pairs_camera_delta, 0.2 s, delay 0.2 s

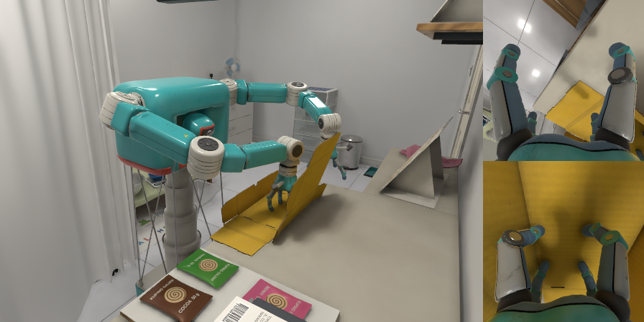R 149 159 1061, -2 94 35, -21 -34 92, 75, tips 0 -45 123, 44 0 123, 0 44 123, -44 0 123. L 344 47 1266, 4 90 42, 72 26 -64, 126, tips 0 81 117, 79 0 119, 0 -80 119, -82 0 118. Base. Camera 1327, 2 -94 -34

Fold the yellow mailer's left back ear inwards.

R: position x=-1 y=+10 z=+2 rotation rx=+0.0 ry=+0.2 rz=+0.0 grip=-1 thumb thumb_x=+0 thumb_y=+0 thumb_z=+0 index index_x=-7 index_y=+0 index_z=+1 middle middle_x=+0 middle_y=+0 middle_z=+0 ring ring_x=+2 ring_y=+0 ring_z=+1 | L: position x=+58 y=+37 z=-48 rotation rx=-2.4 ry=+5.2 rz=+3.0 thumb thumb_x=+0 thumb_y=+1 thumb_z=+0 index index_x=+2 index_y=+0 index_z=+0 middle middle_x=+0 middle_y=-1 middle_z=-1 ring ring_x=+1 ring_y=+0 ring_z=+1 | base forward=+0 left=+0 turn_left=+0.0
